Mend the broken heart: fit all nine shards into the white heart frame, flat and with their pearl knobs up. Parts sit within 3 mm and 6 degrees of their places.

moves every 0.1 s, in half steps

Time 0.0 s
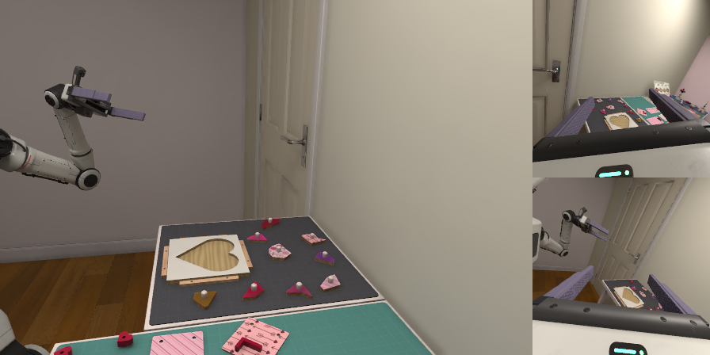C516 R380528378545507589587473458128e329596320 L404523495592507460467457416128e341589547

hold
B503500495
B510500482
B520499465
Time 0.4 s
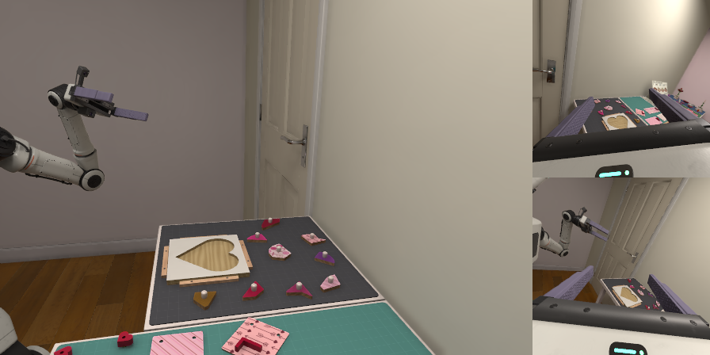C516 R381528374549507587585472455128e329596319 L409523491590507457464457417128e345589546

R502502498 L504502496 B529499451
R502502496 B535498440
R500500498 L502500498 B538498435
B538498435
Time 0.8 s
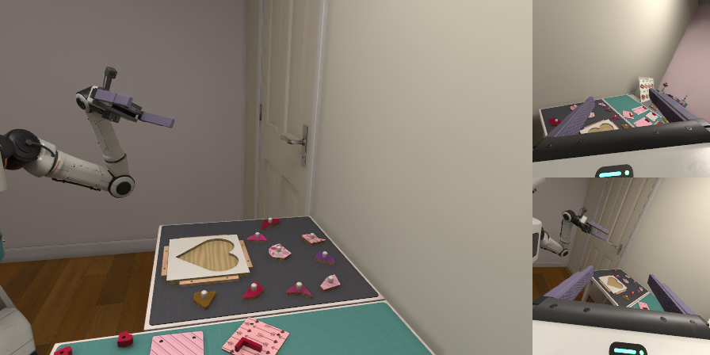C516 R384528353564507577575473440128e323596310 L433523463581507441450457425128e378589530

B534498440
B528498450
B520499465
R500500502 B510500482
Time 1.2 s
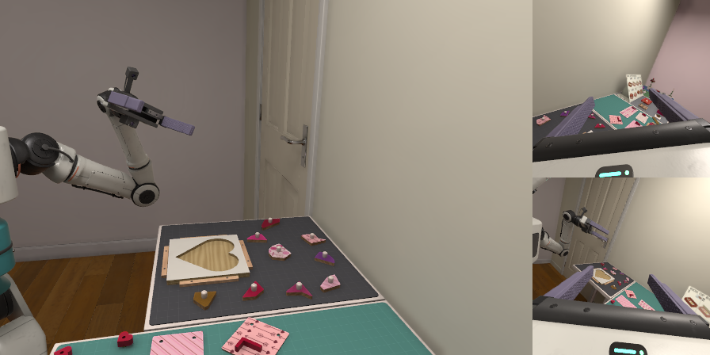C516 R384528338573507568567473431128e316596303 L447523440572507431440457433128e404589512

L498500504
L496498506
R500500502
R502500500
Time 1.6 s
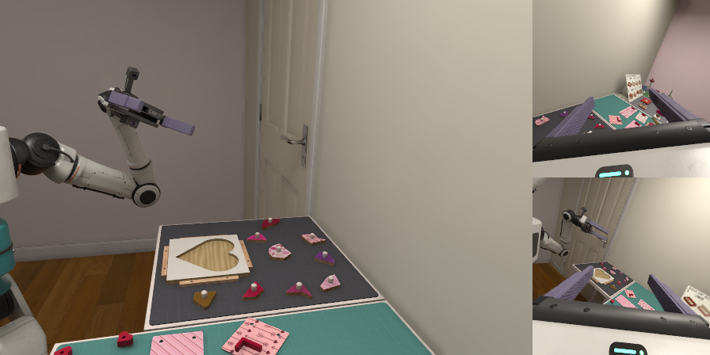C516 R383528339573507567566473431128e316596302 L447523440572507431440457433128e405589511

hold
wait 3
L504500500498500502500
L508502500494498506500
L514504499491498510500
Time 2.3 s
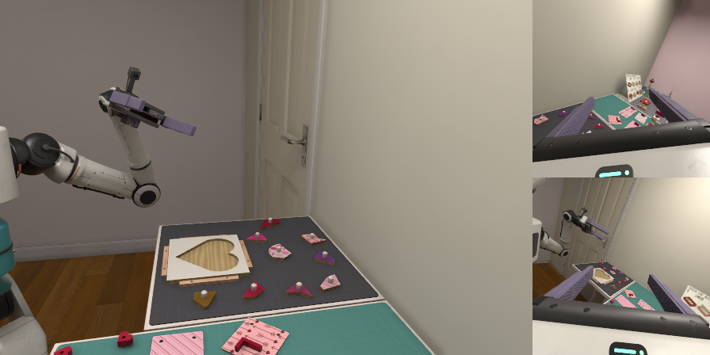C516 R383528338573507567566473430128e316596302 L447523440572507431441454433128e406589511

L520504501487496515500
L528506501483496519500
L532508498479494521500
L538512498475494525500
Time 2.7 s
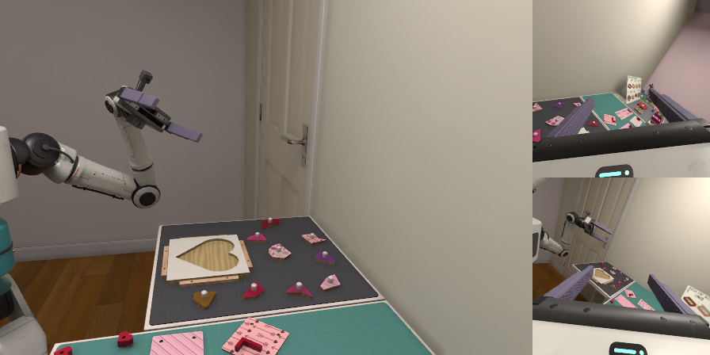C516 R383528338573507567566473430128e316596302 L452524440573508432449441438128e406590510

L544514500471492529500
L550516497470490532500
L558516497466488532500
L568508497459484530500
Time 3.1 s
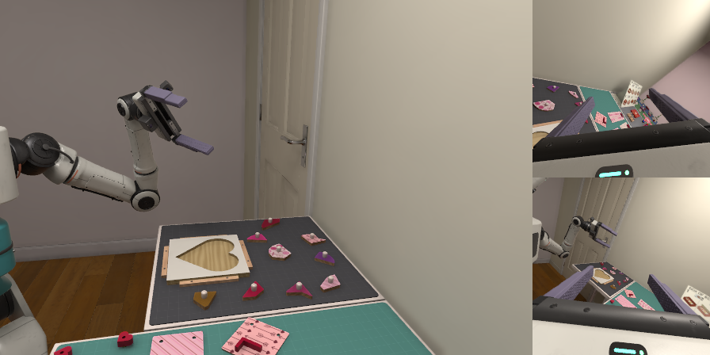C516 R383528338574507567566473430128e316596302 L464528440576510435471416453128e407592507

L580490498455480522500e509504484
L588464501456478508500e511496487
L588448503458478496500e515494483
L582440502459478488500e517494481
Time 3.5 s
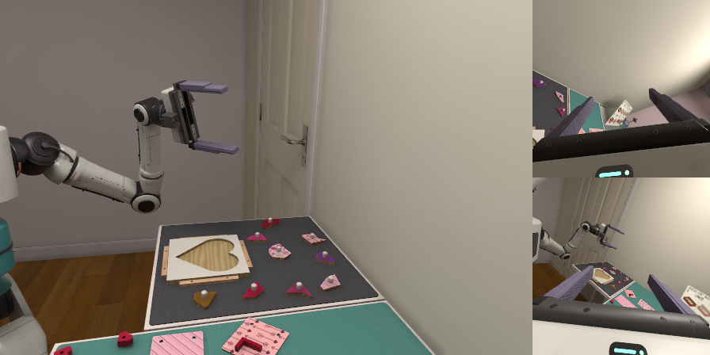C516 R383528338574507567566473430128e316596302 L480523440583500444485404477128e410591503

L574438496463482484500e519494481
L566438489465486478500e519492479
L553440479469490474500e517492479
L538442464476496469500e517490479
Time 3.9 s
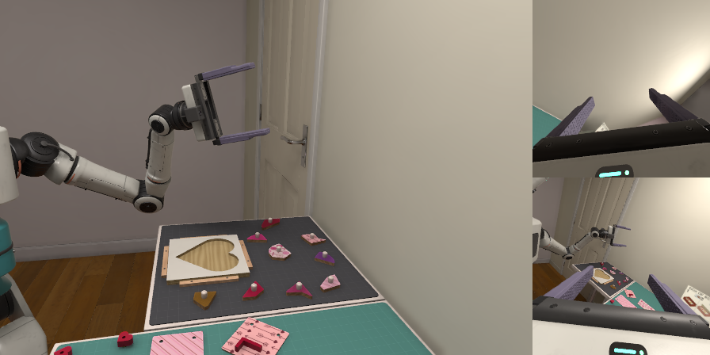C516 R383528338574507567566473430128e316596302 L498509437587473459472404504128e414589499

L523448445484502467500e519488479
L508460423490508464500e519486479
L493474402498516464500e517486479
L478492383508526466500e517484479
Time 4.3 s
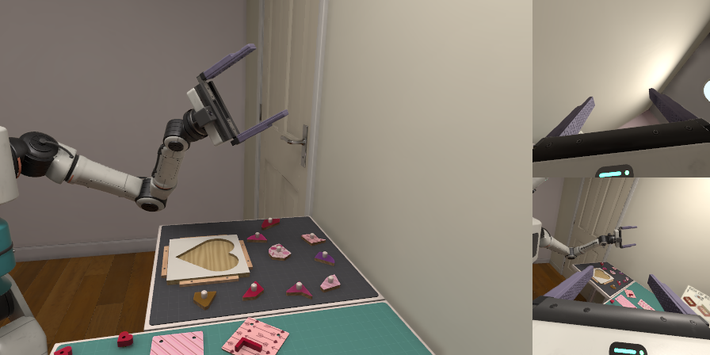C516 R383528338574507567566473430128e316596302 L500500421574448457449415513128e418586494

L469516365518532469500e517482481
L464544354527536475500e517480481
L466570354535536482500e519476479
L473598357544536490500e519474479
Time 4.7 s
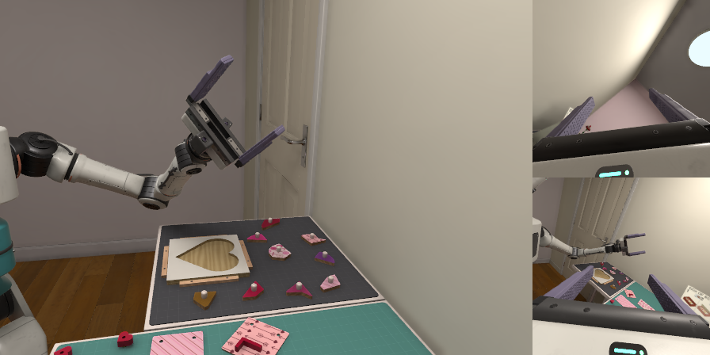C516 R383528338574507567566473430128e316596302 L493509390550447431437424513128e422582489

L479624367550534495500e519470479
L490658376558530505500e521466475
L507674398563524513500e520464469
L522678419567518521500e524454459
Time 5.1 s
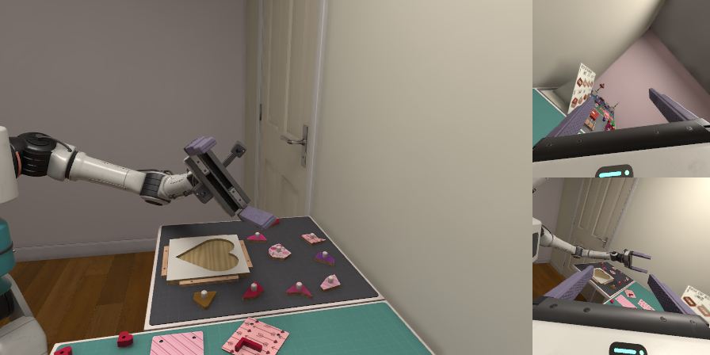C516 R383528338574507567566473430128e316596302 L491541363532482407440420495128e426577482

L515668433569512526500e523452449
L489646444568510529500e521454441
L470626457565508527500e515460437
L469608478565500525500e509460439
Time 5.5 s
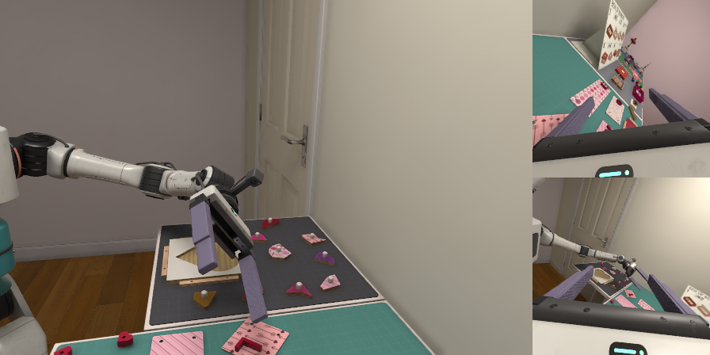C516 R383528338574507567566473430128e316596302 L490573350522534409454421460128e430568470

L480594501563490521500e507460442
L495578522561482517500e501462446
L508564540557474511500e501466446
L521546555554466505500e498466452
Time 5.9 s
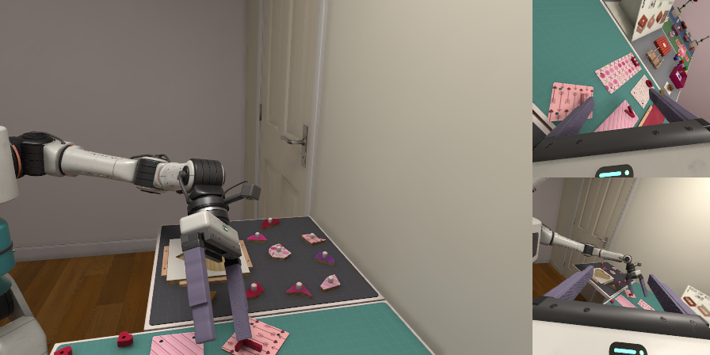C516 R383528338573507567566473430128e316596302 L488591354524573436471443423128e431560458

L536532572550458499500e498462460
L549518592548454496500e494466468
L556508607544452490500
L556496611539452486500
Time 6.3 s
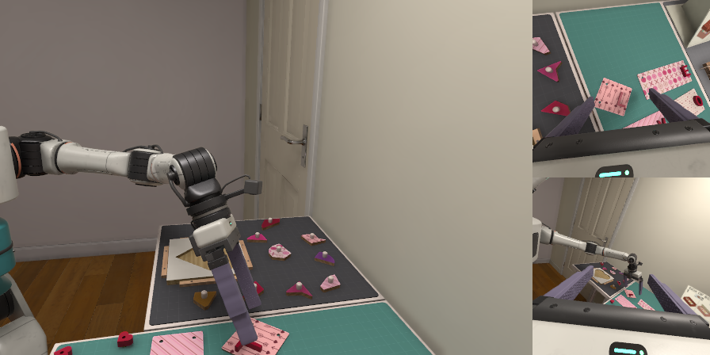C516 R383528338573507567566473430128e316596302 L498596374542588477500475403128e430553451

L551484606535456484500
L543474596529460484500
L532470584523464485500
L524472569517470487500
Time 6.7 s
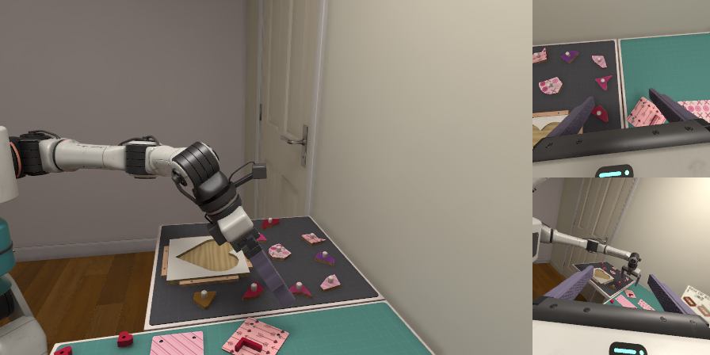C516 R383528338573507567566473430128e316596302 L507591395553584512529495404128e430547448

L519474553513476489500
L512480539512482491500
L507486524508490494500
L503494510
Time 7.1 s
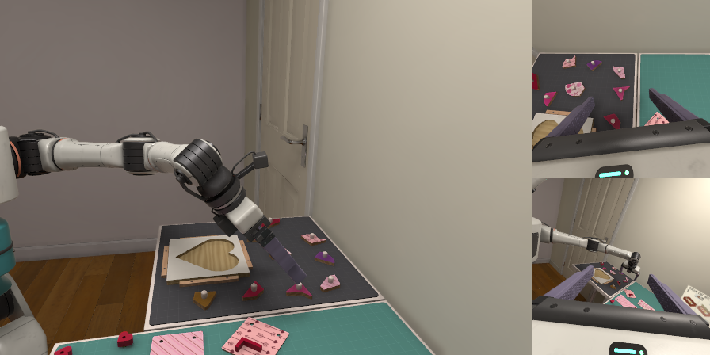C516 R383528338573507567566473430128e316596302 L510586404556578526542500409128e429545447

hold
hold
L502504500500500500460
L506520504500498500460
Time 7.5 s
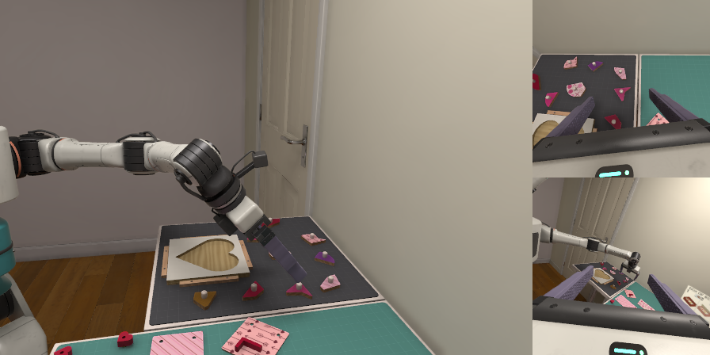C516 R383528338573507567566473430128e316596302 L510586404556578526542500409128e429545447

L510538507500498500460
L512546507
L510540509500500498500
L506524506500500498460
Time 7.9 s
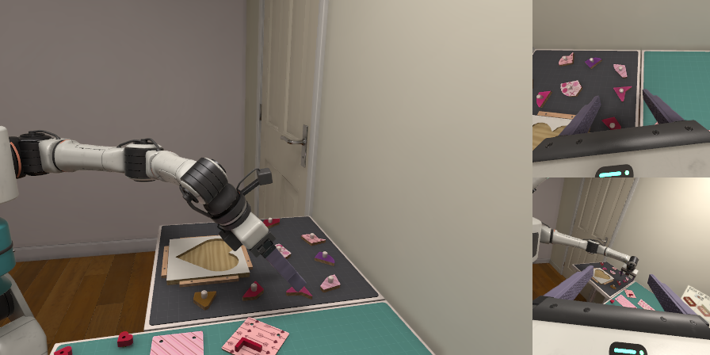C516 R383528338573507567566473430128e316596302 L513595406557578527543500410089e430549448

L502508502500500500460
L500500498500500500460
L500500498500500500473
hold
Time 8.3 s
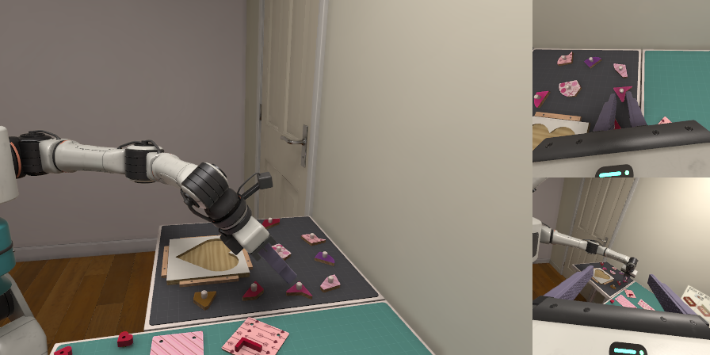C516 R383528338573507567566473430128e316596302 L513596406557578527543500410023e430550448

hold
L516510507
L533522514500502500500
L535530516
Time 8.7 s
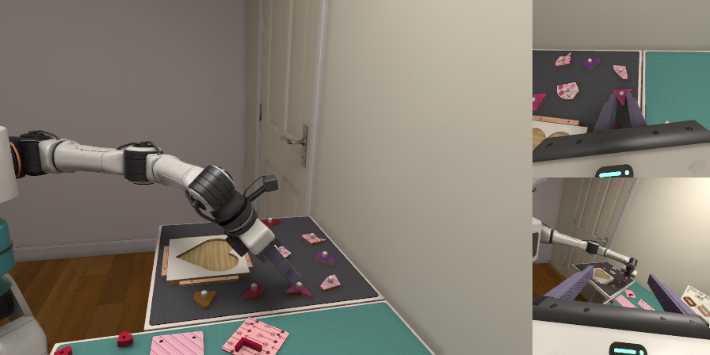C516 R383528338573507567566473430128e316596302 L517598408557578527543500410023e429551446

L529528513
L518522507
L510516503
L504508502498500500500
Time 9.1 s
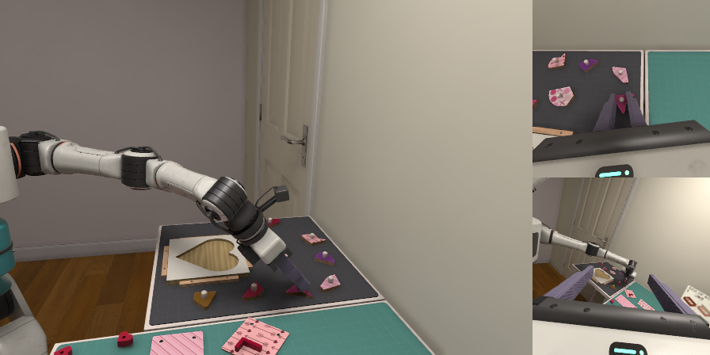C516 R383528338573507567566473430128e316596302 L521603410557578527542500409023e429553444

hold
hold
hold
L500500500500500500477
hold
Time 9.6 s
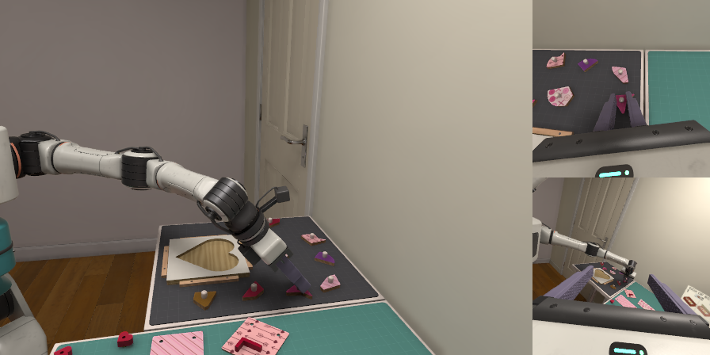C516 R383528338573507567566473430128e316596302 L521604410557578526542499409023e429553444

hold
hold
L500496500
L500482500500506500500
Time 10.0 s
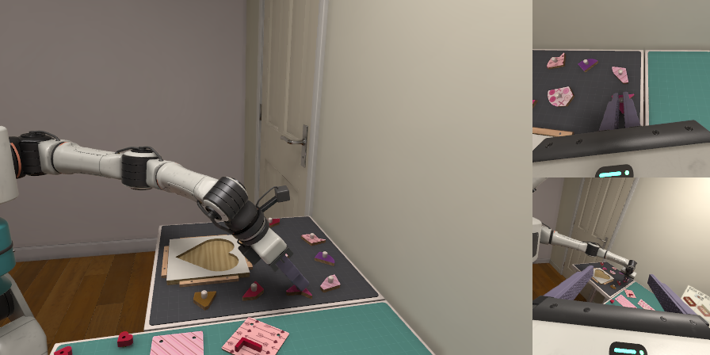C516 R383528338573507567566473430128e316596302 L521603410557578526542500409011e429553444

L498468500500512500500
L494458504500520500500
L486454505500530500500e516492575
L476460509500536500500e513498591
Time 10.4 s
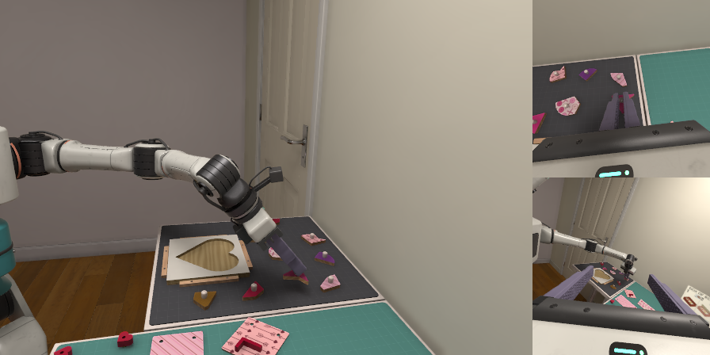C516 R383528338573507568566473431128e316596302 L520595410560578517528500404010e431550456

L469474512500536502500e505502594
L465486514500538502500
L465494512500538502500
L465498512500538502500
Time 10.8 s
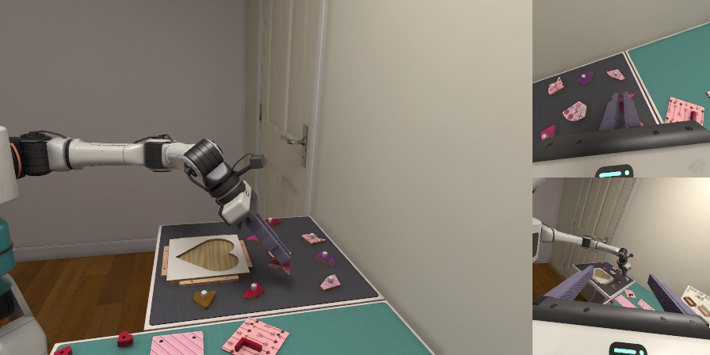C516 R383528338573507568566473431128e316596302 L511591413562578497496500400010e431551476

L467496512500538500500
L467496514500538500500
L465496514500538502500
L465496512500538502500
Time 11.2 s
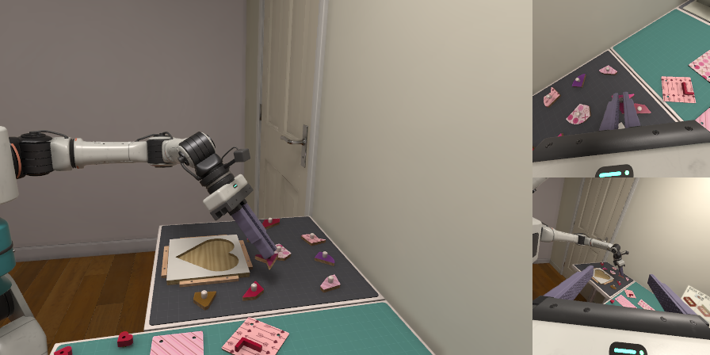C516 R383528338573507568567473431128e316596302 L504590416559578480468500405010e428553492

L465498512500538502500
L465498512500538500500
L465498514500538500500
L465498514500536502500
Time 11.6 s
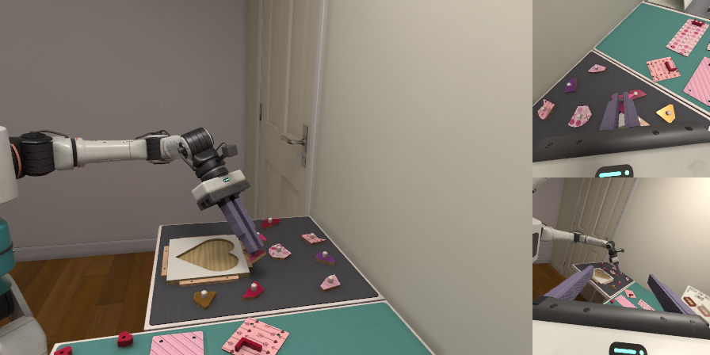C516 R383528338573507568566473431128e316596302 L496589419551578464442500418010e423553504

L465498512500538502500
L463500512500538500500
L463500514498538500500
L463500514500538502500
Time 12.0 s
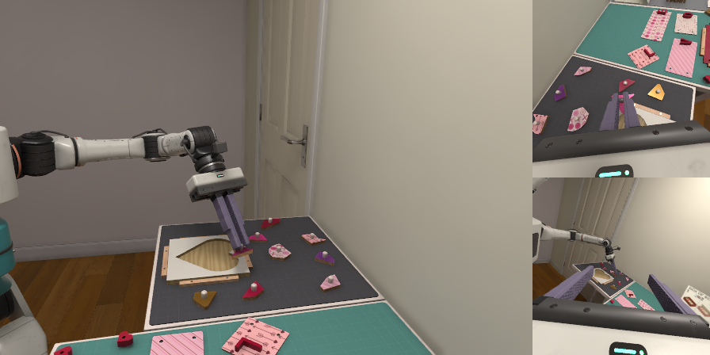C516 R383528338573507568566473431128e316596302 L488589422540578452424500435010e417554512

L465500514500538502500
L463502514500538500500
L463502514500538500500
L463500514500538500500
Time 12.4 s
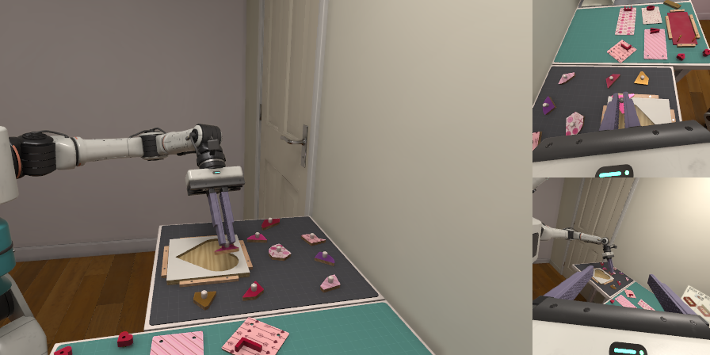C516 R383528338573507567566473431128e316596302 L480589425525578443409500459010e414554517

L463504516500538500500
L463504516500538500500
L463504514500538500500
L463504516502538500500
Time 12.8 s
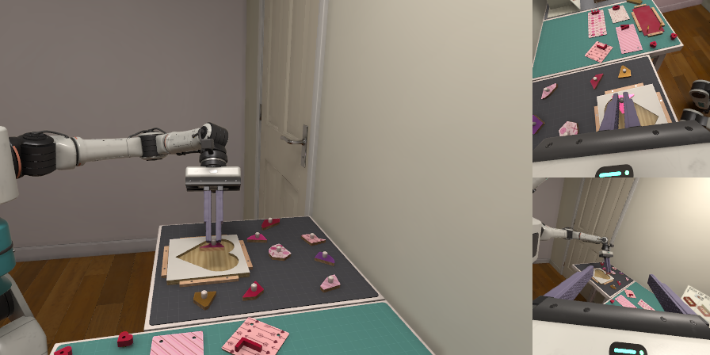C516 R383528338573507567566473430128e316596302 L471590428506578438400500491010e412554518

L463504516502538500500
L463504516500538500500
L463506516500538502500
L461506516500538502500
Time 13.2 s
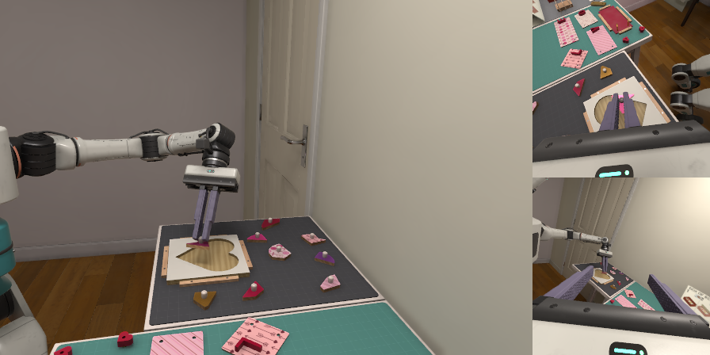C516 R383528338573507567566473430128e316596302 L463591432488578439402499519010e413555518

L463508514500538500500
L471514512500536500500e511498487
L480524509502532500500
L488532507502524500500
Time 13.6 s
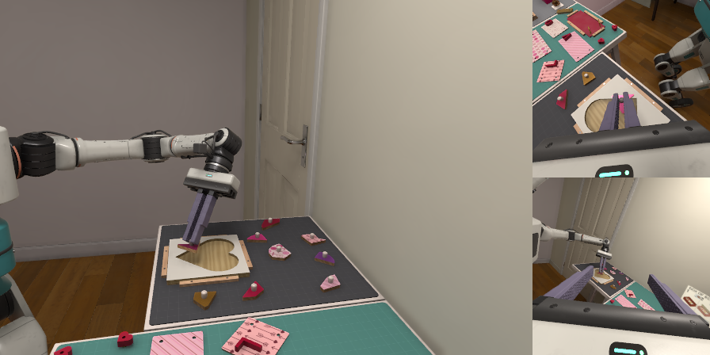C516 R383528338573507567566473430128e316596302 L457595434473578444410500544010e415555515

L494538504502514500500
L498526502
hold
hold
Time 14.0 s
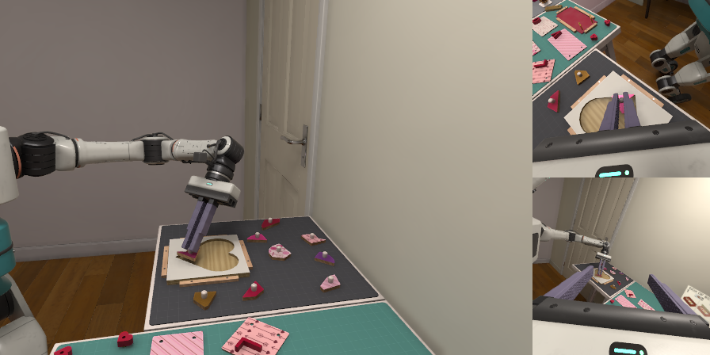C516 R383528338573507567566473430128e316596302 L457599435470578446412499547010e416557514

hold
L502504498498500500500
L504508498
L502510498
L500512500
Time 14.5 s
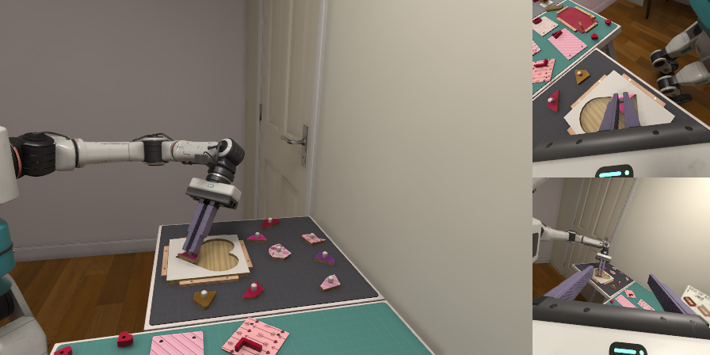C516 R383528338573507567566473430128e316596302 L457600434470578445412500547010e416557514

L498512500
L500510498
hold
hold
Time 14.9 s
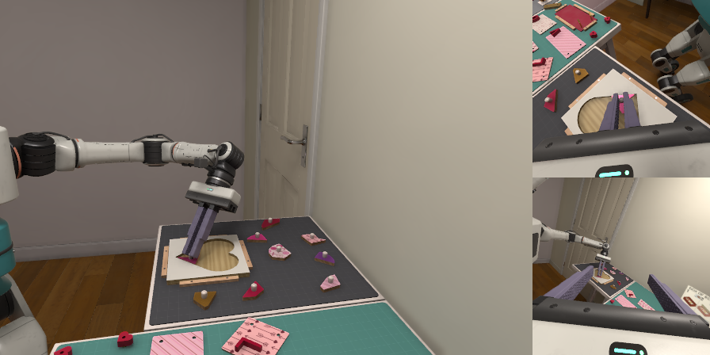C516 R383528338573507567566473430128e316596302 L457602434470578445412500547010e416558514

hold
L500500500500500500513
hold
hold
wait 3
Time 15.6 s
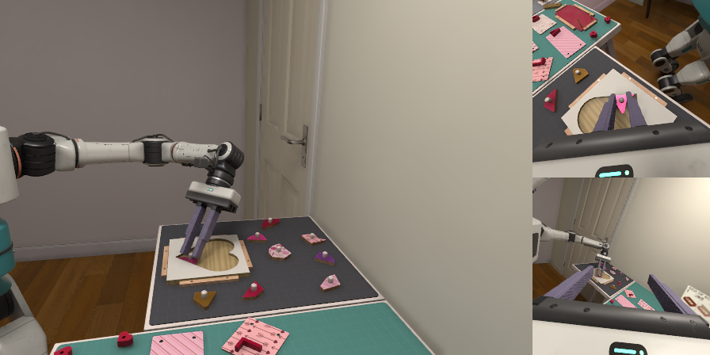C516 R383528338573507567566473430128e316596302 L457602434470578445412500547023e416558514

L500490500500498500500
L502474502500494500500
L511462513500484500500
L524462533500474500500
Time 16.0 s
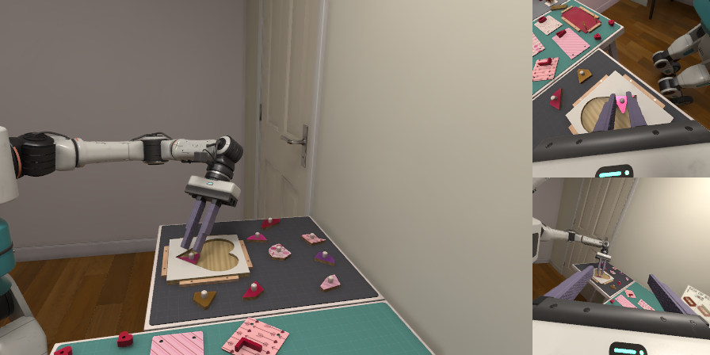C516 R383528338573507567566473430128e316596302 L458598435474578443409500542023e415556515

L537468554500468500500
L550478572500464500500
L556486581502464500500
L556490583502464500500
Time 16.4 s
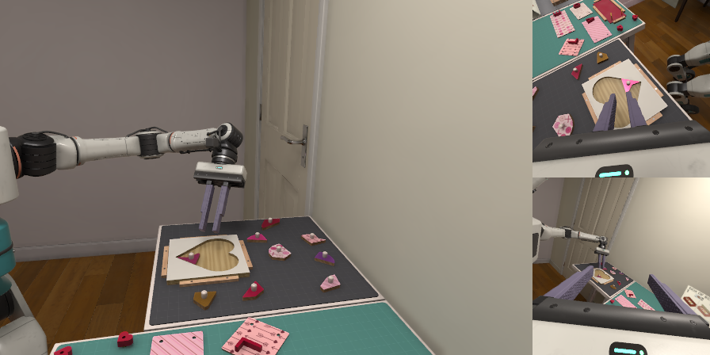C516 R383528338573507567566473430128e316596302 L468592450489578439401500517023e409554522

L558492583502464500500
L558494583502462500500
L558498583502462500500
L558500585502462500500
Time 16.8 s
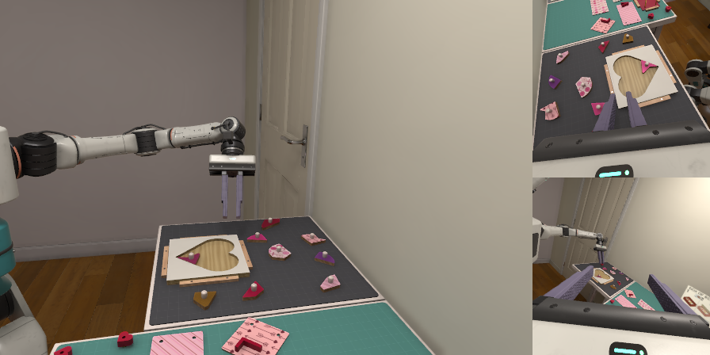C516 R383528338573507567566473430128e316596302 L481591468506579439401499489023e405553526

L558502585502464500500
L556504583502464500500
L556506583502462500500
L558508585502462500500
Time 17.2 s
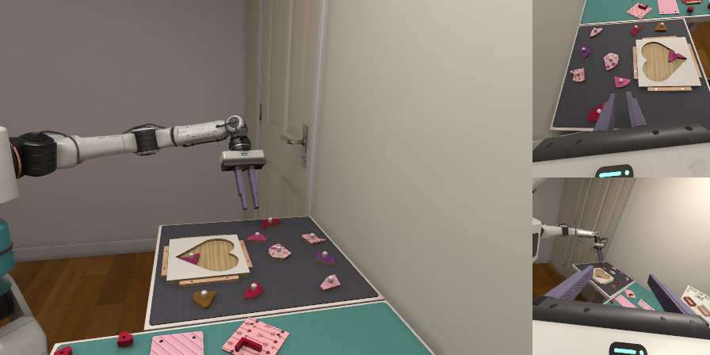C516 R383528338573507567566473430128e316596302 L493592487522580444408499462023e404552526

L552516575502466498500
L541524556502472498500
L524522537502482500500
L511512515
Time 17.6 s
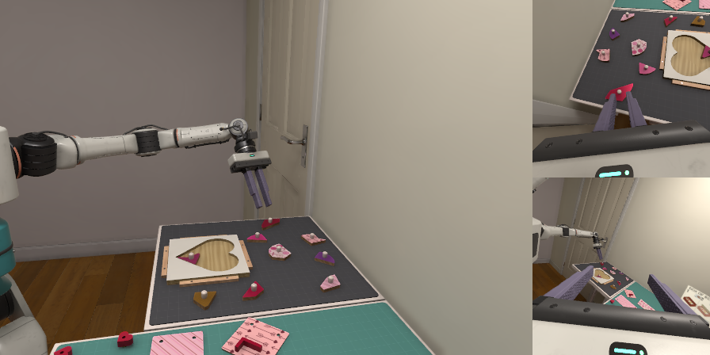C516 R383528338573507567566473430128e316596302 L502596500533580450417499444023e405553525

hold
hold
L500500500500498500500
hold
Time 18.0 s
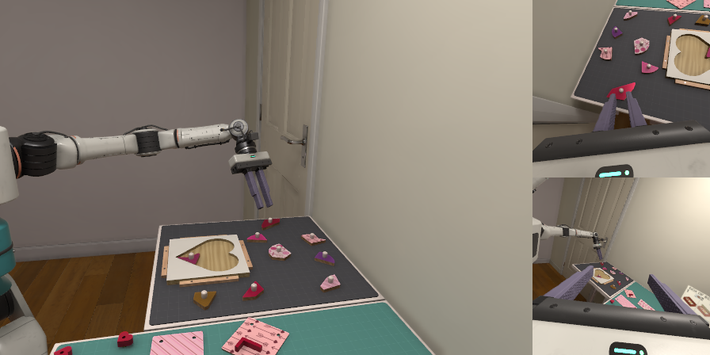C516 R383528338573507567566473430128e316596302 L502596500534580451418500442023e405553525

L498500500500500500500
hold
L506506492
L517516475
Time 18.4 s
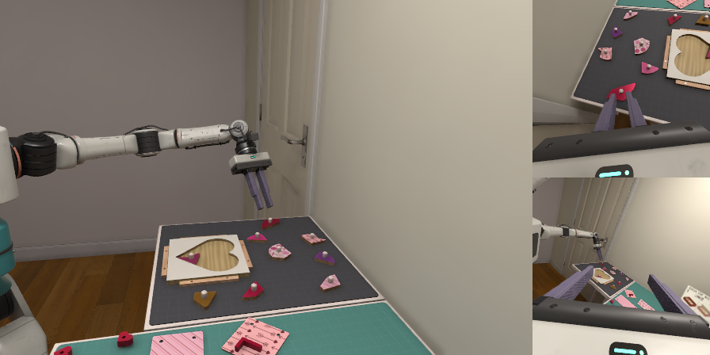C516 R383528338573507567566473430128e316596302 L502596500534580451418500443023e405553525

L522524467
L521528471
L513526481e510502491
L507520488e506500496
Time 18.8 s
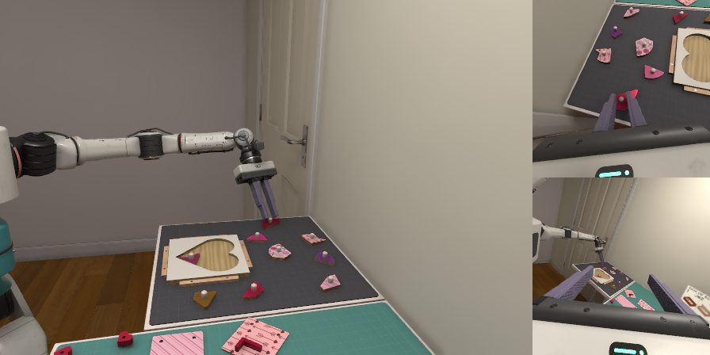C516 R383528338573507567566473430128e316596302 L507603493534580451418499443023e409555522

L504510494e500498500
hold
hold
hold
hold
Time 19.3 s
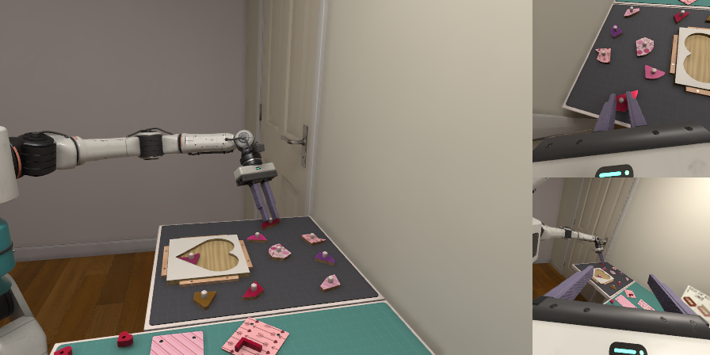C516 R383528338573507567566473430128e316596302 L507604493534580451418500443023e409554522

L500500500500500500476
hold
hold
hold
hold
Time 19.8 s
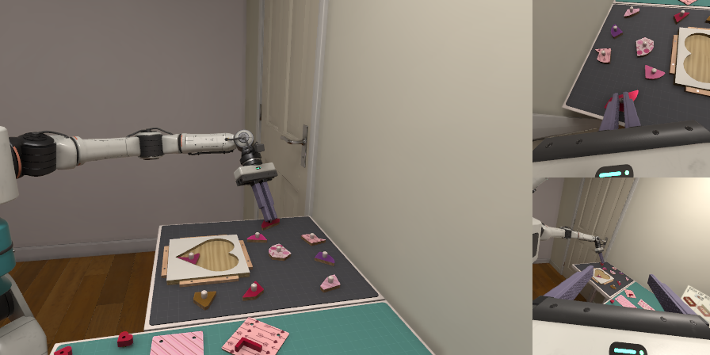C516 R383528338573507567566473430128e316596302 L507604493534580451418500443011e409554522

hold
L500492500500498500500
L500476498500494500500
L493460488500484500500
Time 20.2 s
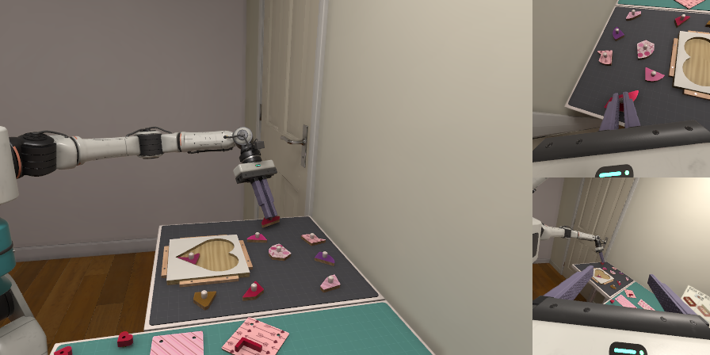C516 R384528338573507567566473430128e316596302 L507600492536580452420500440010e408554522

L485452475500474500500
L474454455500466500500
L461464436500462500500
L452476422500462500500
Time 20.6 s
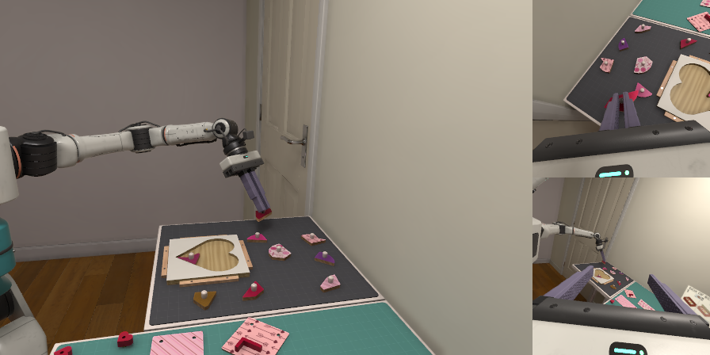C516 R383528338573507568566473431128e316596302 L500591482548580464439501421010e399551530

L450484418498462500500
L452490418498462502500
L452494418498460502500
L450498420498460502500
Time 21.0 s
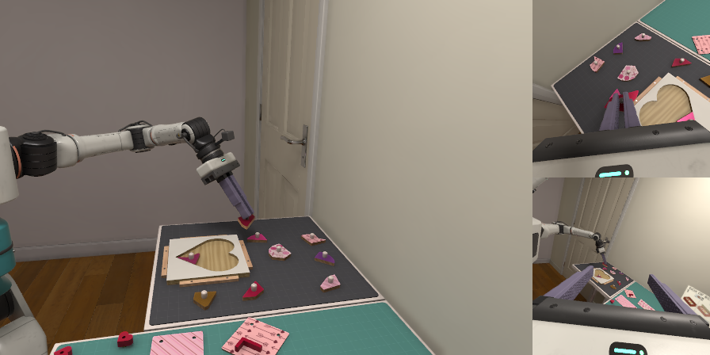C516 R383528338573507567566473430128e316596302 L489589464556580479464501407010e399551530

L450500422498460500500
L452502422498460500500
L452504422500460500500
L452506422500460502500e576508418
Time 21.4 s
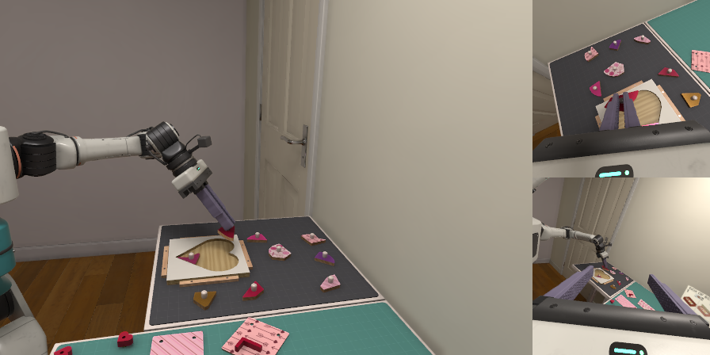C516 R383528338574507567566473430128e316596302 L479590447560580496493500400010e411554520

L450508422500460502500e575508402
L456514432500462500500e563512405
L465528450500464500500
L478536471498470500500
